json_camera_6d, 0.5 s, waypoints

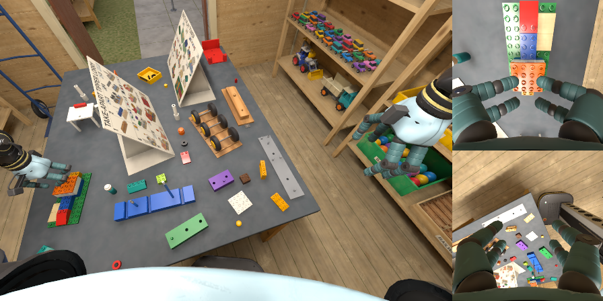R 310 6 399, -8 55 83, -12 82 -56, 76, tips 18 -46 131, 19 46 131, -19 46 131, -19 -46 131. L -566 106 633, 3 55 84, -99 14 -6, 22, tips 19 19 109, 19 -19 109, -19 -19 109, -19 19 109. Base. Head 4 56. Camera 1467, 0 -56 -83
{"right": {"position": [0.310, 0.006, 0.399], "rotation": [0.990, 0.144, -0.005, -0.122, 0.823, -0.555], "gripper": 0.076, "thumb": [0.018, -0.046, 0.131], "index": [0.019, 0.046, 0.131], "middle": [-0.019, 0.046, 0.131], "ring": [-0.019, -0.046, 0.131]}, "left": {"position": [-0.566, 0.106, 0.633], "rotation": [0.156, 0.824, -0.545, -0.987, 0.145, -0.065], "gripper": 0.022, "thumb": [0.019, 0.019, 0.109], "index": [0.019, -0.019, 0.109], "middle": [-0.019, -0.019, 0.109], "ring": [-0.019, 0.019, 0.109]}, "base": [0.000, 0.000, 0.000], "head": [0.072, 0.978]}

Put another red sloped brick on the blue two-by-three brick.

{"right": {"position": [0.310, 0.006, 0.399], "rotation": [0.989, 0.145, -0.004, -0.123, 0.823, -0.555], "gripper": 0.076, "thumb": [0.018, -0.046, 0.131], "index": [0.019, 0.046, 0.131], "middle": [-0.019, 0.046, 0.131], "ring": [-0.019, -0.046, 0.131]}, "left": {"position": [-0.566, 0.090, 0.608], "rotation": [0.157, 0.823, -0.546, -0.987, 0.145, -0.065], "gripper": 0.022, "thumb": [0.019, 0.018, 0.109], "index": [0.019, -0.019, 0.109], "middle": [-0.019, -0.019, 0.109], "ring": [-0.019, 0.018, 0.109]}, "base": [0.000, 0.000, 0.000], "head": [0.072, 0.978]}
